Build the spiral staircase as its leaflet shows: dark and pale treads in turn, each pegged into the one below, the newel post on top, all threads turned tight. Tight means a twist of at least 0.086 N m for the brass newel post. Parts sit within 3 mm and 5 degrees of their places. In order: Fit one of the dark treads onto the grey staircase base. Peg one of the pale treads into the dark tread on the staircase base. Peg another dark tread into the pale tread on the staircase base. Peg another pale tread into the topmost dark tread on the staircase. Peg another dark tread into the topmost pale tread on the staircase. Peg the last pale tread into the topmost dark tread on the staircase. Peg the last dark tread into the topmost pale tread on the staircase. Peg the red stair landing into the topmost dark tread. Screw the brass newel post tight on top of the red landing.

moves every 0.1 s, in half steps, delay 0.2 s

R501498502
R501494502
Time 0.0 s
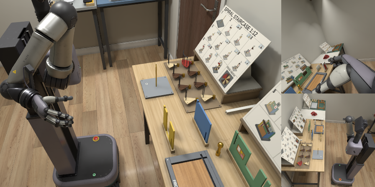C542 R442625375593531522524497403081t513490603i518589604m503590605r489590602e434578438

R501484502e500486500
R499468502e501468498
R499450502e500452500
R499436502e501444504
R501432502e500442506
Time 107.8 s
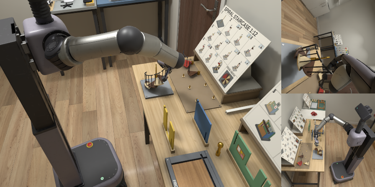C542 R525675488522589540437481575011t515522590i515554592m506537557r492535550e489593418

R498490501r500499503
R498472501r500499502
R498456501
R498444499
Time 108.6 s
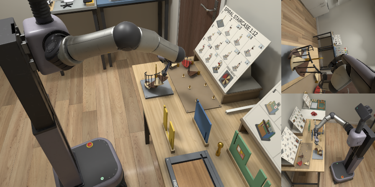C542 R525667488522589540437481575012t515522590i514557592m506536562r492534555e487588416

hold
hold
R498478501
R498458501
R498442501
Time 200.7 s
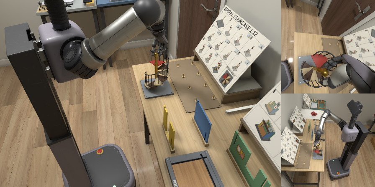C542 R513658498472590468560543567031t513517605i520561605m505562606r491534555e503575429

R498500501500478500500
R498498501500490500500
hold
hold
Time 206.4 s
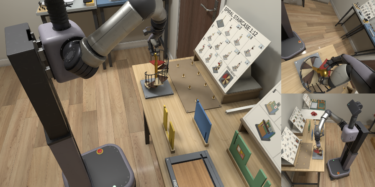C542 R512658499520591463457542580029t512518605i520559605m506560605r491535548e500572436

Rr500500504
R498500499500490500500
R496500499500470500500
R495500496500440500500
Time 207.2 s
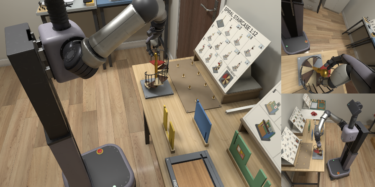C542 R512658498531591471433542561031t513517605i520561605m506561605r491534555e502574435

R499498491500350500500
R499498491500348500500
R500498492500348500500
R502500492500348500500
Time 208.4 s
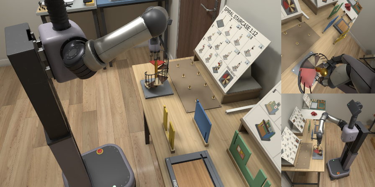C542 R513658497494591542513542410031t513517605i520561605m506561605r491534555e508585431

R504498507500348500500
R503498509500348500500
R501498511500348500500
R499500510498348499500
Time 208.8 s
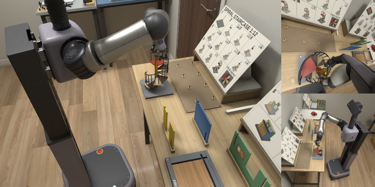C542 R513658498465590524575543449031t513517605i520561605m506561605r491534555e510587427

R497500510501348498500
R497498510501348498500
R495498509500350500500
R493498508500364500500
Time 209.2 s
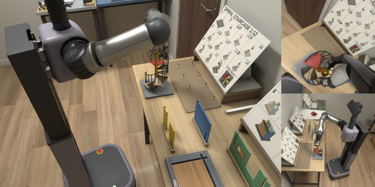C542 R513658498459590490588543520031t513517605i520561605m506561605r491534555e511589424

R494498506500388500500
R494500505500422500500
R497500503500456500500
hold
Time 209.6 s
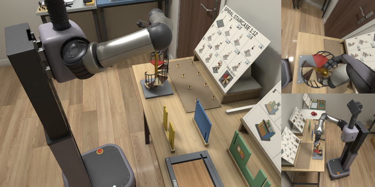C542 R513658498475591466553543573031t513517605i520561605m506561605r491534555e512593422

R498498501
hold
hold
Rt500506499i500496500m500496500
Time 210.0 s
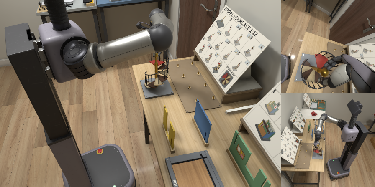C542 R513658499479590463543543579031t513517605i520561605m506561605r491534555e513594422

Rt500507499i500495500m500495500
Rt500506500i500495500m500495500
Rt500499500i500495500m500495500
Ri500495500m500495500
Rt500501500i500499500m500499500
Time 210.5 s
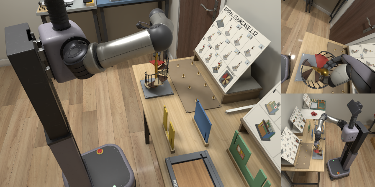C542 R513658498479590463543543579022t513522605i520556605m506557605r491534555e513594422

Rt500506499i499499499m500498499
Rt501511498i499497499m499496498r500500498
R496498499501502498500t501513497i499495499m499494498
R498498499501520498500t501511497r500500498
R501498498500542500500t501511497i499494498m500493497r500500498
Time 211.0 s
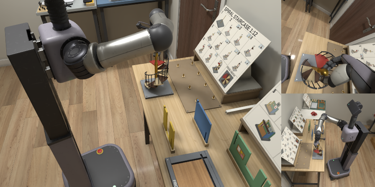C542 R513658499479590463543543579020t513523605i520554605m505555606r491534554e513594422

R501498496500580500500r500500498
R502498494500610500500r500500498
R502498492500634500500
R501498490500646500500t500511497r500501498
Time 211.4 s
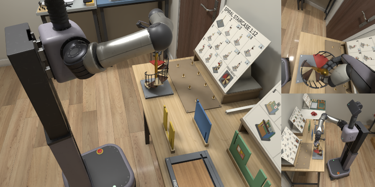C542 R513658498473591467557542570018t513523604i520553605m505555605r491534552e512593422

R499498489500650500500
R497498489501652498500
R495498488499652498500m500493498r500501498
R493498489498654499500
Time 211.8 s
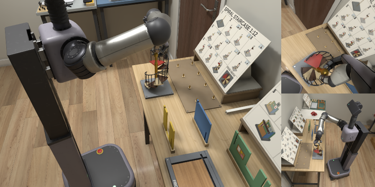C542 R514658498458590494589543513018t513524604i520554605m505555605r491535549e511588424

R490498491500654500500
R488498492500654500500
R485498493500652500500e495496524
R485498495500652500500
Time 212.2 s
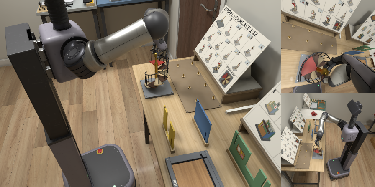C542 R514658498467591527570542443018t513524604i520554605m505555605r491536548e509585427

R484498497500652500500
R484498499500652500500
R484498504500652500500
R486498506500652500500
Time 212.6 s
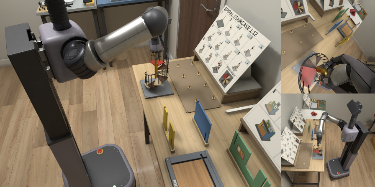C542 R513658497498590543505543410018t513523604i520554605m505555605r491536547e508584431

R487498509500652500500
R489498509500652500500
R490498512500652500500
R492498512500652500500
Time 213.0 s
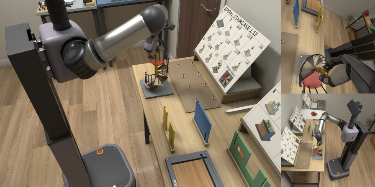C542 R513658497527590533445543429018t513523604i520553605m505554605r491536547e507583433

R494498513502654501500
R498498512502652501500
R501498511502652501500
R501498511500646500500
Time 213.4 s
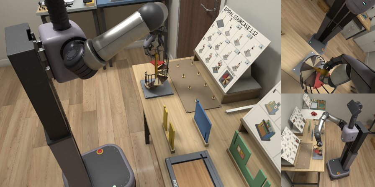C542 R512658498543590499410543502018t513523604i520553605m505554605r491536547e506581434

R501498509500624500500
R502498507500596500500
R501498504500558500500
R499498502500530500500
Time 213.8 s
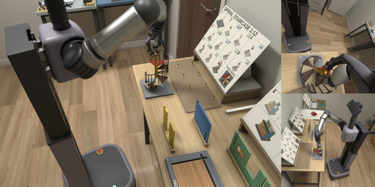C542 R512658498529590469438543566018t512523604i520553605m505554605r491536547e502575434

hold
hold
hold
hold
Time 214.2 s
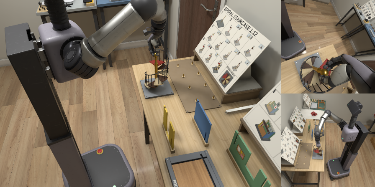C542 R513658498520590462456543579018t512523604i520553605m505554605r491536547e501573435

Rt500506499i500498500m500497499
Rt500499500i500499500m500499500
Rt500499500i500501500m500501500
Rt500498500i500503500m500503500
Rt500497500i500504500m500504500
Rt500496500i500505500m500505500r500499502
Rt500497500i500505500r500499504
Rr500499505
Rt501500500r500499505
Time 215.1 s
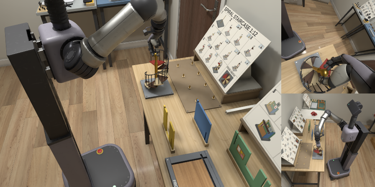C542 R513658498520590462457543579027t512519605i520557605m505559606r491536548e501573435

hold
R498498501500490500500r500500502
R496498499500472500500
R494498498500440500500r500500501
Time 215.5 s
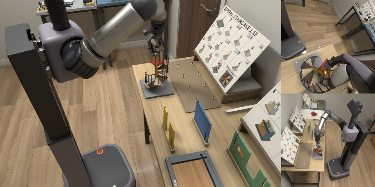C542 R513658498520590462457543579031t513517605i520561605m505561606r491534554e501573435

R493498496500404500500
R494500494500376500500
R494500492500358500500e521534498
R495500490500352500500
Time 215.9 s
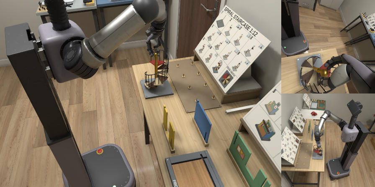C542 R512658498529590469438543566031t513518605i520561605m505561606r491534555e503575434

R497498491500348500500
R499498491500348500500
R502498492500348500500
R502500492498348499500
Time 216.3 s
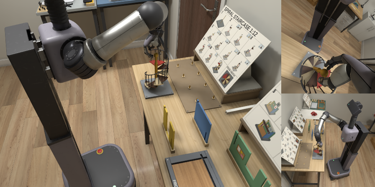C542 R512658498542590494410543513031t513518605i520561605m505561606r491534555e506580433

R504500493498348499500
R504500495498348499500
R507498496500348500500
R509498499500348500500
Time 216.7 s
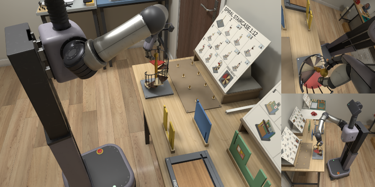C542 R513658497530590530437543436031t513518605i520561605m505561606r491534555e508584433

R508498500498348499500
R508500502498348499500
R506500506498348499500
R506500506498348499500
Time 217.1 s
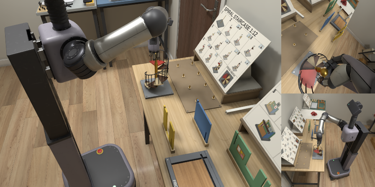C542 R513658497498590543504543410031t513518605i520561605m505561606r491534555e509585431

R504498507500348500500
R503498509500348500500
R499498510500348500500
R499500510498348499500
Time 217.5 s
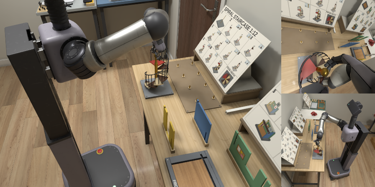C542 R513658498468591527569542442031t513518605i520561605m505561606r491534555e510587427

R497500510498348499500
R497498510500348500500
R495498509500350500500
R493498508500364500500
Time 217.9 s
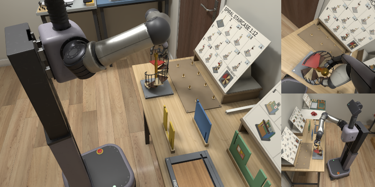C542 R513658498458591495590542511031t513518605i520561605m505561606r491534555e511589424

R494498506500388500500
R494500505500422500500
R495500503500456500500
hold
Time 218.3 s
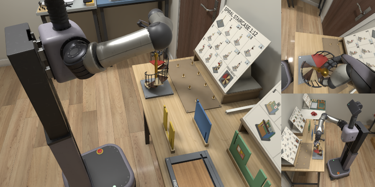C542 R513658498473590467558543570031t513518605i520561605m505561606r491534555e512593422

hold
hold
hold
Rt500505500i500496500m500495500
